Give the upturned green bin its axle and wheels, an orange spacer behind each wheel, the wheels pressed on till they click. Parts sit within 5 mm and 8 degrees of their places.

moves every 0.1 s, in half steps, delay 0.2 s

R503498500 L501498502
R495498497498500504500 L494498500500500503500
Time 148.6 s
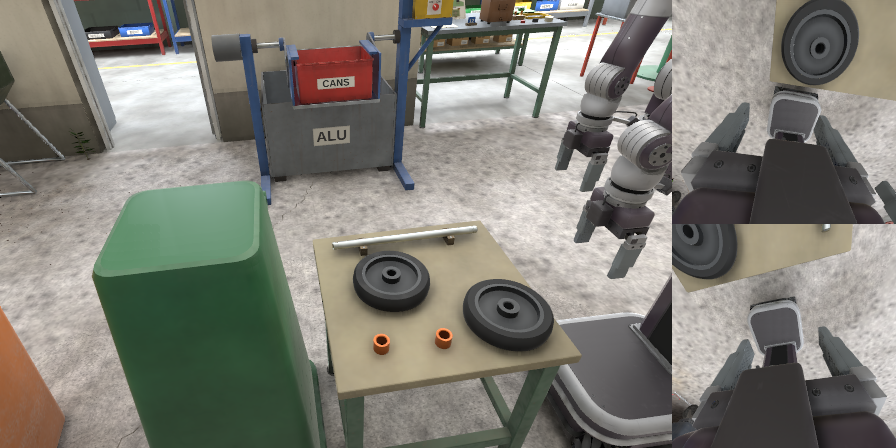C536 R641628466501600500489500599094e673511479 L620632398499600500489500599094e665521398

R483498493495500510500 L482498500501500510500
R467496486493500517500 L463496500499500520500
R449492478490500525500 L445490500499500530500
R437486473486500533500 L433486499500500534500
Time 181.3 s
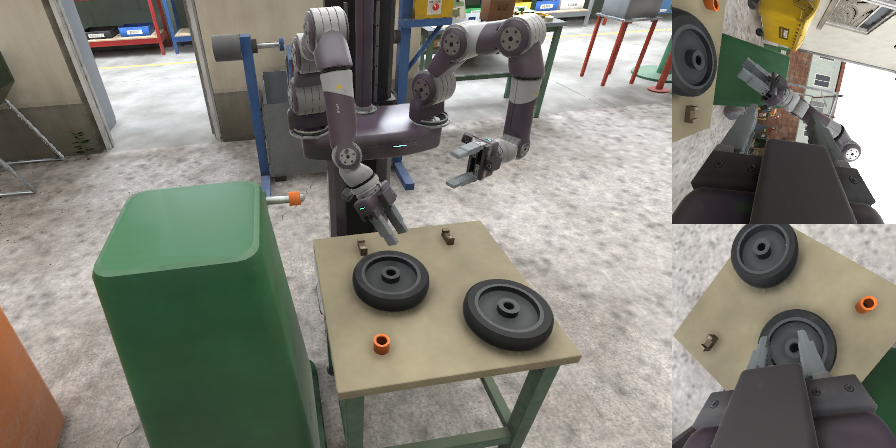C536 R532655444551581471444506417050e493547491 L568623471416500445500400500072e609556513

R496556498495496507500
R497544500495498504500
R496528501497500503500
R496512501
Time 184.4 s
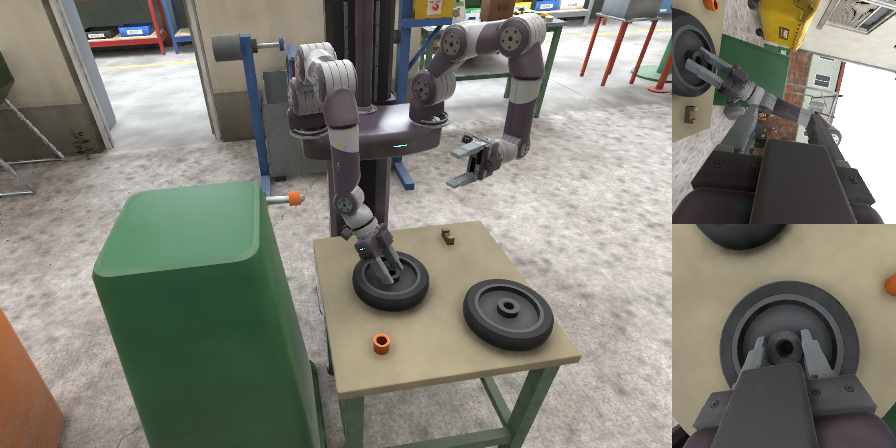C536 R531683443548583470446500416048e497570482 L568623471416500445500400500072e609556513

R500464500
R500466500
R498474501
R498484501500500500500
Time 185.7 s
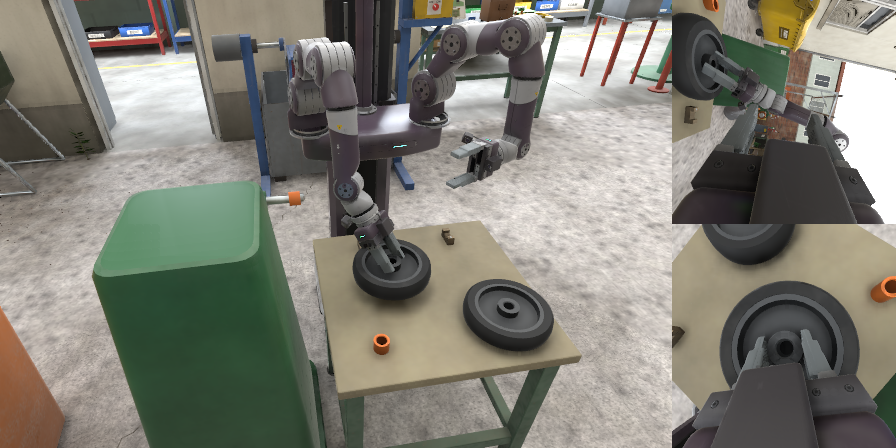C536 R531671444549582471444504417048e495559485 L568623471416500445500400500072e609556513

R506436513518514472500
R509438516518514472500
R511440519516514470500
R512442524518514469500
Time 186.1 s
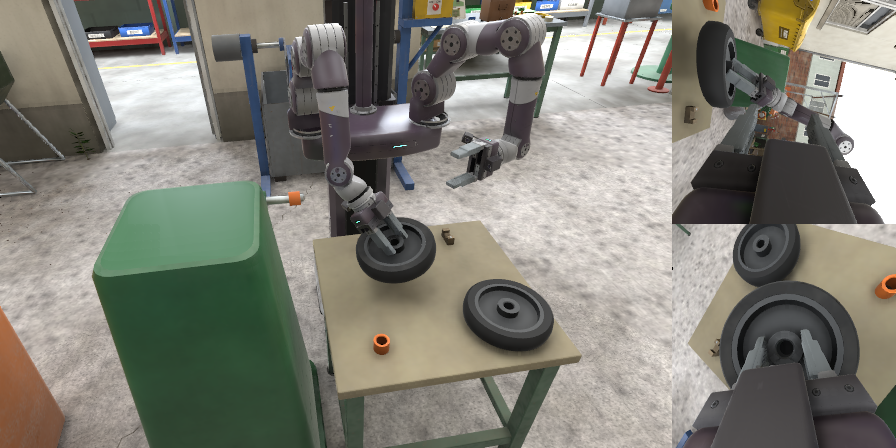C536 R533657447562574475439526425048e491551488 L568623471416500445500400500072e609556513

R514444525519514470500
R515444527519514470500
R516446528518512469500
R516448528518514469500
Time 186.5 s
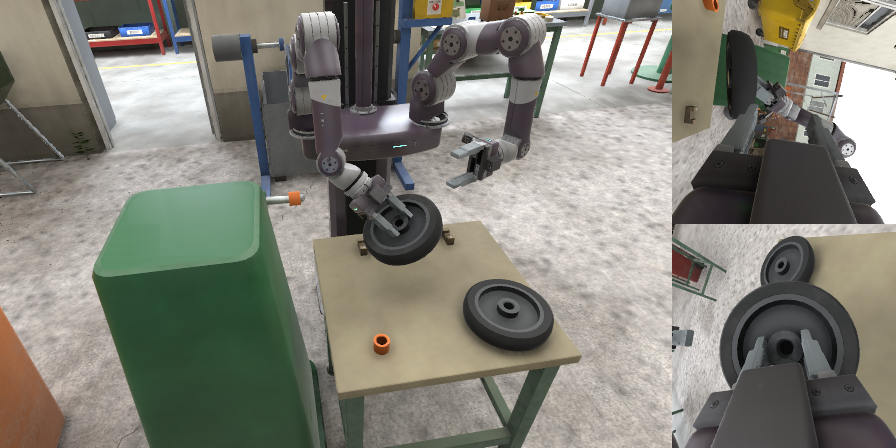C536 R537646452575562477440550438048e488546491 L568623471416500445500400500072e609556513

R518450530519514470500
R518452530519512470500
R516456531518512469500
R516460531518514469500
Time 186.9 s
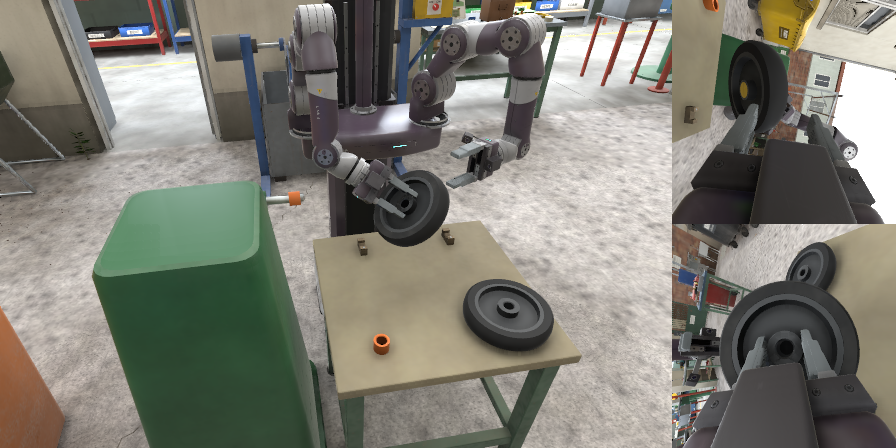C536 R541636458585547476447570452048e487544494 L568623471416500445500400500072e609556513

R516464528519514470500
R515466527519514470500
R514468528518512469500
R512472526518512469500
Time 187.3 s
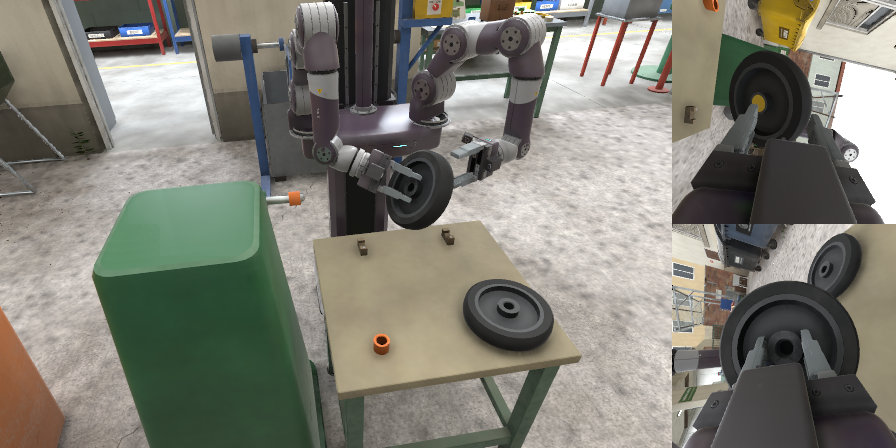C536 R545628464590531471460587469048e488544495 L568623471416500445500400500072e609556513

R511478522519514470500
R509482519519514470500
R507486518518512469500
R505490515516512470500
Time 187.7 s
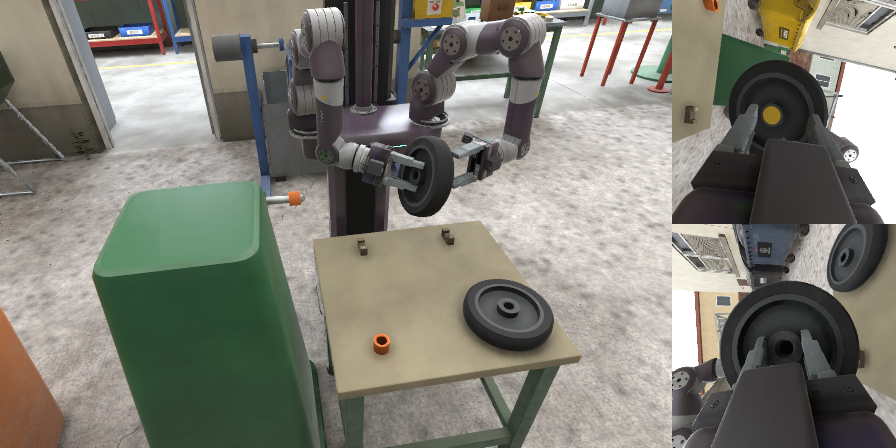C536 R547624468592515463479597486048e492547494 L568623471416500445500400500072e609556513

R504492510516512473500
R501494507513508481500
R500496506505504488500
R498496504502500493500
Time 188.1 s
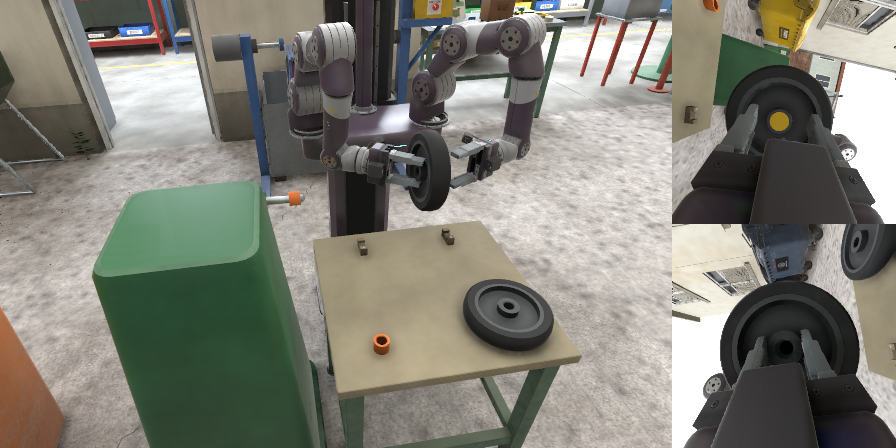C536 R548623470590502456497600499048e498554491 L568623471416500445500400500072e609556513

hold
R498494501500500497500
hold
hold
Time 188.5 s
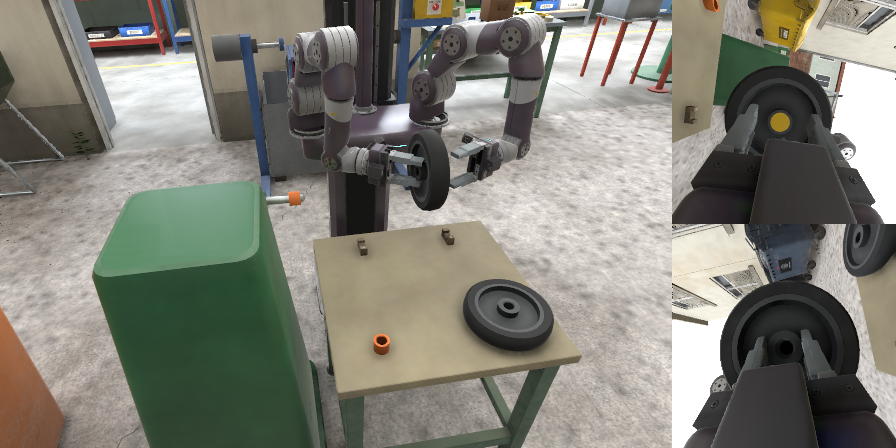C536 R548623470590501456499600500048e498555491 L568623471416500445500400500072e609556513

hold
L486500502
L472500501
L457500500
L449500499
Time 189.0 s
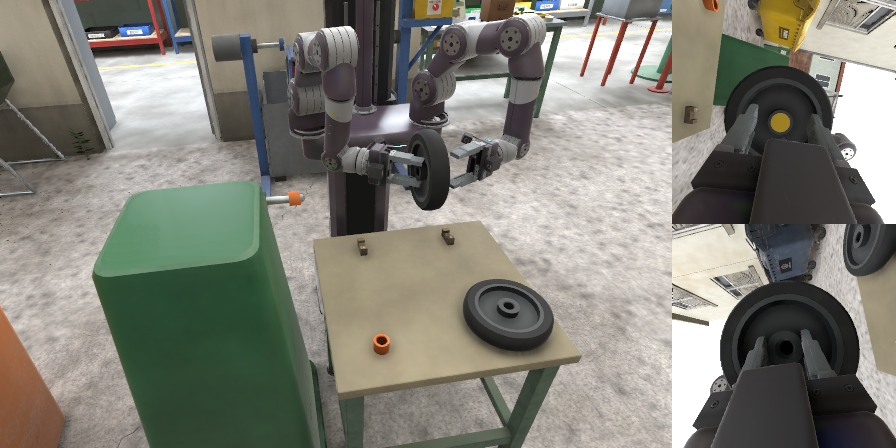C536 R549623470590501456499600500048e498555491 L566623471416500445500400500072e607556512

L456498498
L470498499
L486498502
L494498502
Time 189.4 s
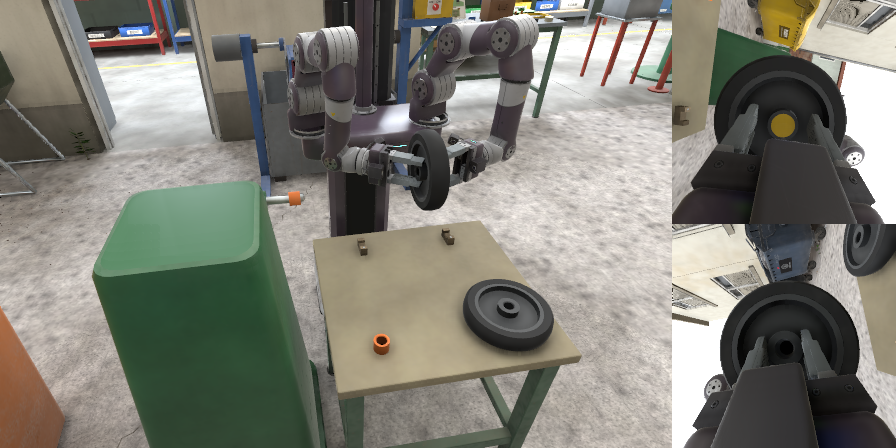C536 R548623470590501456499600500048e498555491 L557623470416500445500400500072e601555509

hold
hold
L498498501500500500460
L498498501500500500460
L500498503500500500460
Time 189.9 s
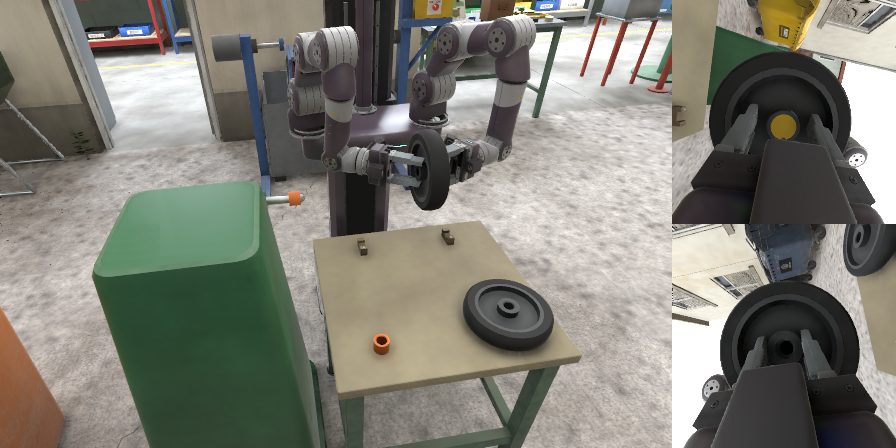C536 R548623470590501456499600500048e498555491 L556623470416500445500400500072e601555509

L500500503500500500490
R498496501499500498524 L500500503500500500490
L498498501499500498490
hold
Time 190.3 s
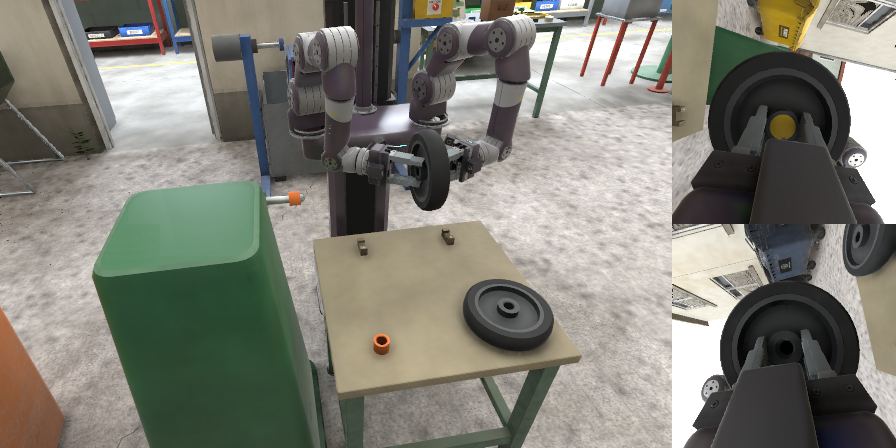C536 R549623470590501456499600500048e498555491 L556623470416500445500400500048e601556509

R497498503 L497494503
R494498502 L497494503500500503500
R487498500
R475498498502502499500
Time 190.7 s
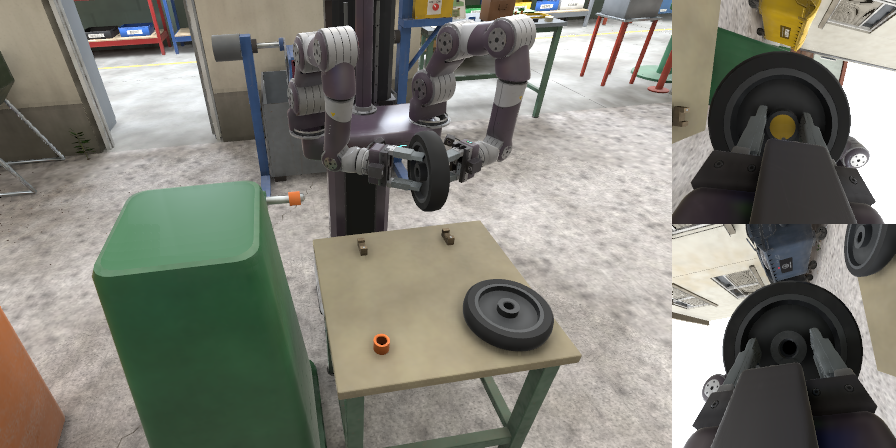C536 R548623470590500456499600500072e498555491 L556624470416501445499400500048e601555509

R450490491500506500500
R427478483500510500500
R412468478500514500500 L494496502
R404460475500518500492 L484500503
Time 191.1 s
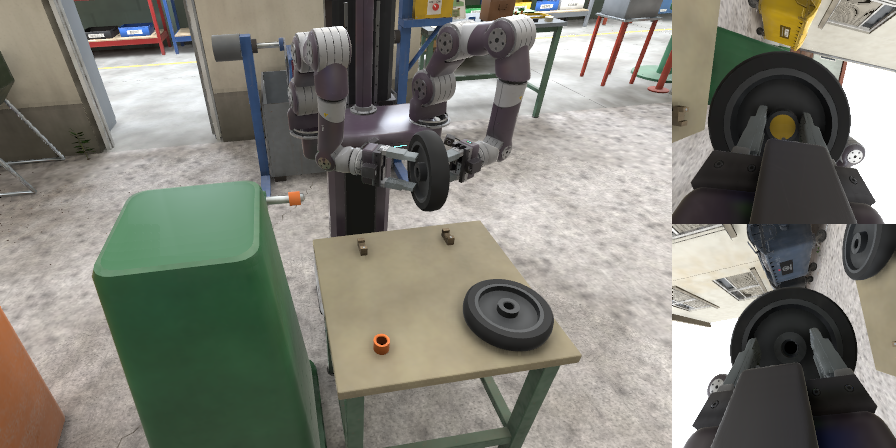C536 R540621468588500453499600500072e488553490 L556624470416501445499400500048e601555509

R397462475499520498500 L464506504
R392466479499520498491 L441512506
R391472484500520500500 L425516504
R390474486500520500490e427476547 L416520507
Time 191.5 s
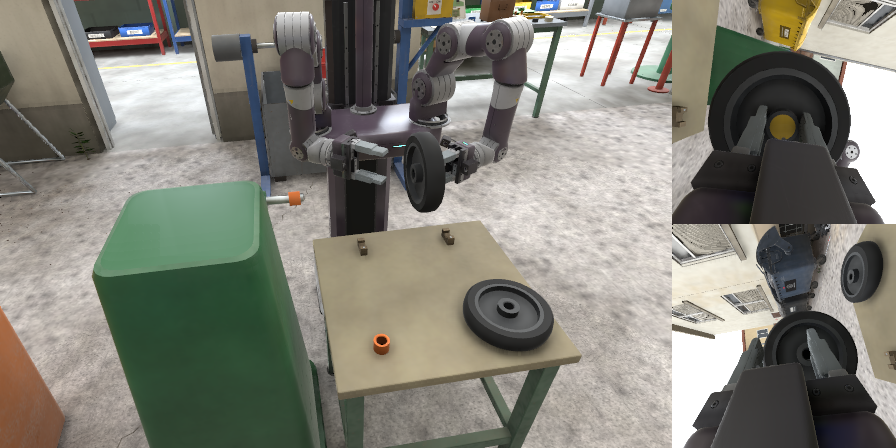C536 R519614464581500442500600500055e469545496 L550626471417500445499400500048e596558505

R389478488500518500500e431482552 L413520509
R389482490500518500490 L413520509
R389484490500518500500 L414520508
R388488493500516500490 L415520505
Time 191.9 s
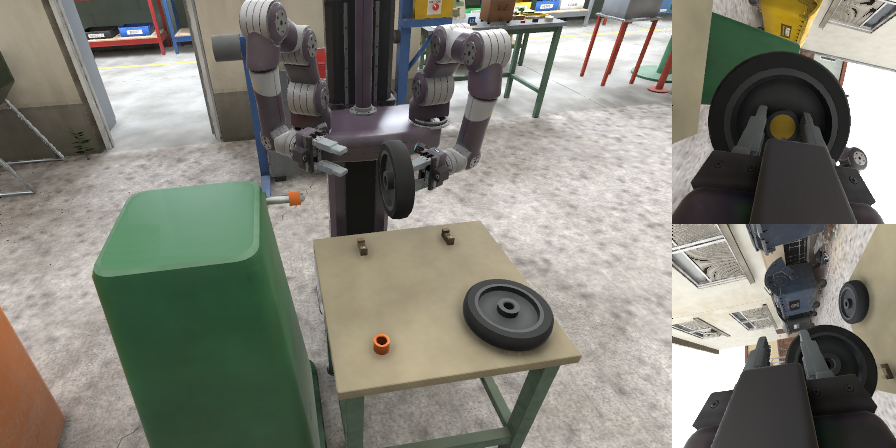C536 R495609461572500431500600500035e453540507 L532631471417500445500400500048e579563499

R387492495500516500500 L415518505
R388494496500516500491 L413516506500502500500
R388494496500516500500 L413516506
R388496496500516500493 L415514505
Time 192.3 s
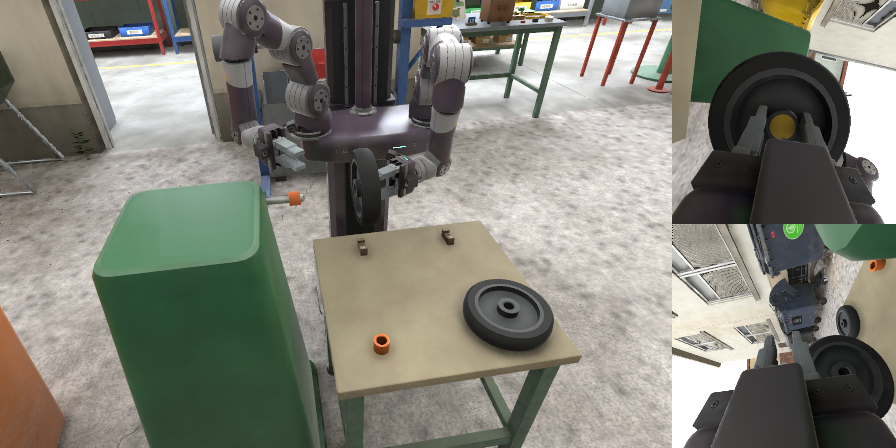C536 R470607459563500422500600500016e441540515 L512636472417501445499400500048e557568497

R390498498500516500500 L420510503
R390500498500516500500 L431506499
R390504498500518500500 L453500501
R390506498500518500500 L476496502
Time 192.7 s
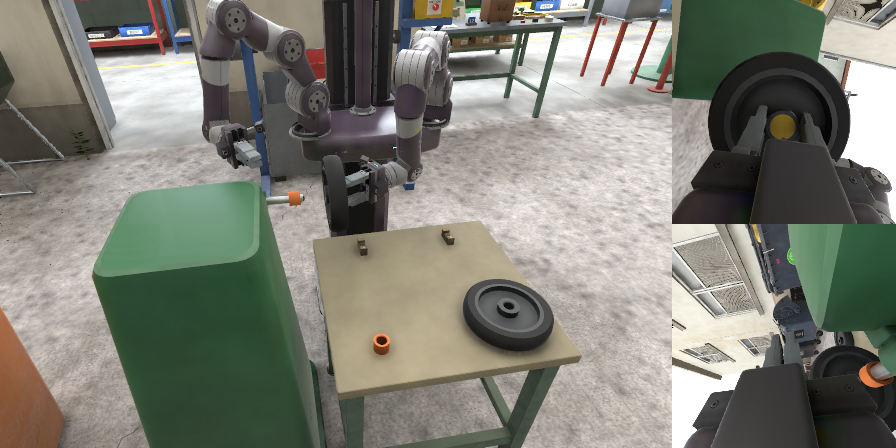C536 R445606459554500416500600500007e432543520 L494640472417501445499400500048e539571501

R391506499498518501500 L490494501
R391508499498518501500
R390510498500518500500
R388514499500518500500
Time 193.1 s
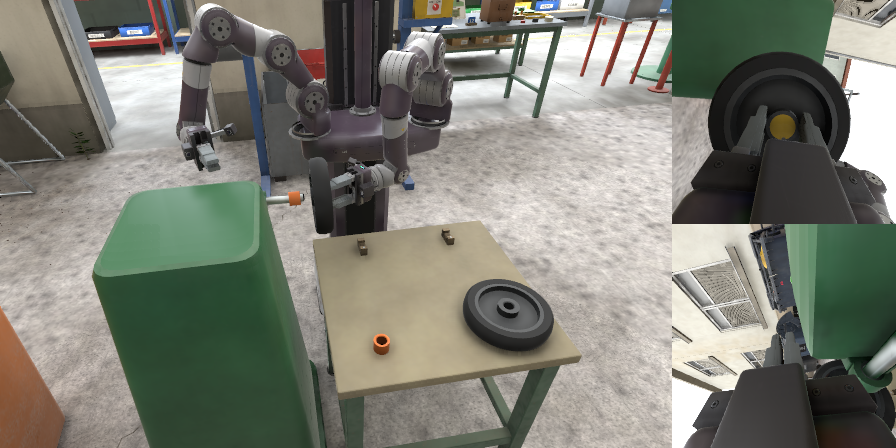C536 R424608459545500411500600500007e425547523 L488641472416501445499400500048e537572502

R391518499500520500500
R391520499500520500500
R391524499500520500500
R391528496500522500500
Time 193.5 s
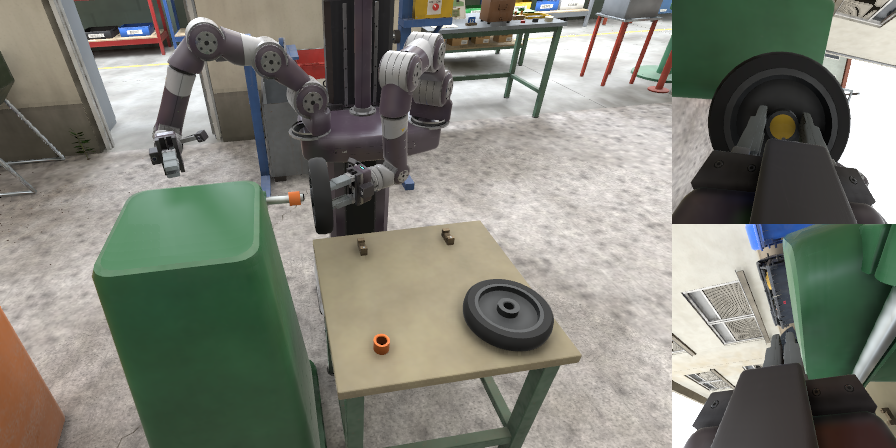C536 R396612458532500405500600500007e414558526 L488641472416501445499400500048e537572502

R394536494500526500500
R397542494500528500500
R406554492500528500500
R419566488500530500500
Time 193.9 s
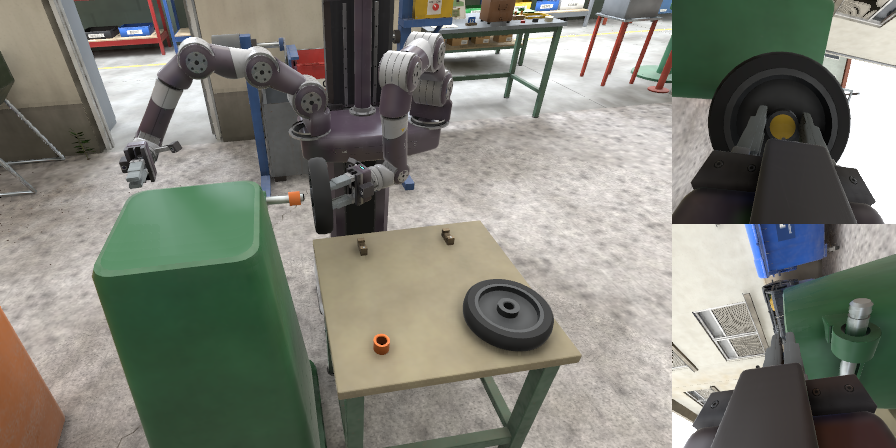C536 R373620457517500401500600500007e406571527 L488641472416501445499400500048e537572502

R443572486500532500500
R467570486500532500500
R489550491500522500500
R503528495500512500500
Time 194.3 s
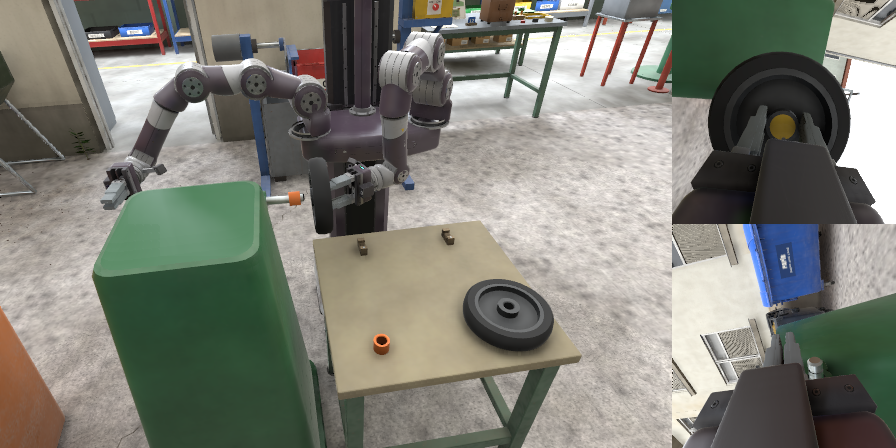C536 R357634455496500400500600500007e403584525 L488641472416501445499400500048e537572502

R506512498
R504502502500504500500
hold
hold
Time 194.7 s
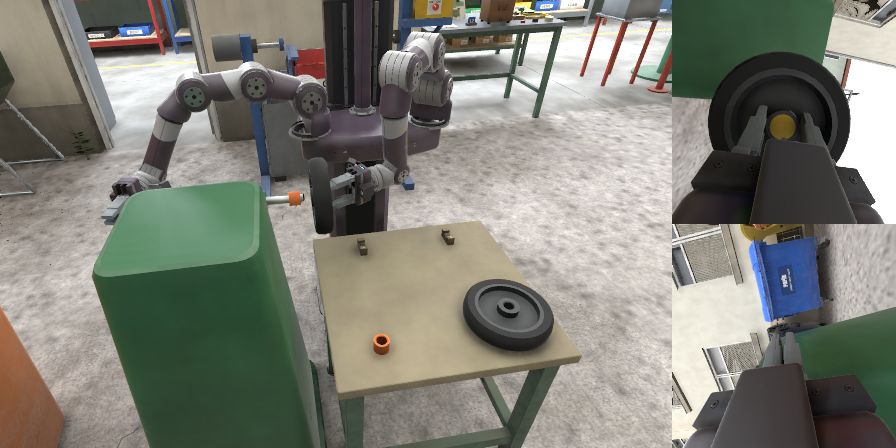C536 R356640454488500401500600500007e403586524 L488641472416501445499400500048e537572502

hold
hold
R501494502
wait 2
R503496503
